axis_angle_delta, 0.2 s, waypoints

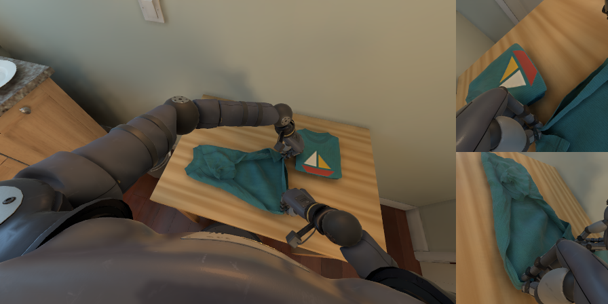R 273 -153 824, -6 -3 -100, 82 57 -7, 0, tips 16 40 125, 22 53 126, 3 46 125, -13 47 121, -28 49 110. L 495 -143 807, 1 14 -99, 3 99 14, 0, tips 15 -43 124, 22 -52 126, 3 -46 124, -13 -47 122, -28 -49 109. Camera 115 14 1430, 48 11 -87, 22 -98 0

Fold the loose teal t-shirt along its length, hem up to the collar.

right position: -0.6 -0.2 -0.6; rotation: -0.42 0.53 -0.73 1.2; thumb: 0.6 4.3 -2.5; index: -0.4 -2.7 -1.3; middle: 0.2 -1.1 -0.7; ring: 0.0 0.0 0.0
left position: -0.2 -0.2 -0.1; rotation: -0.97 0.26 0.00 1.1; thumb: 0.6 -3.9 -2.3; index: -0.5 2.7 -1.4; middle: 0.2 0.9 -0.6; ring: 0.0 -0.1 0.0; little: 0.0 -0.1 0.0
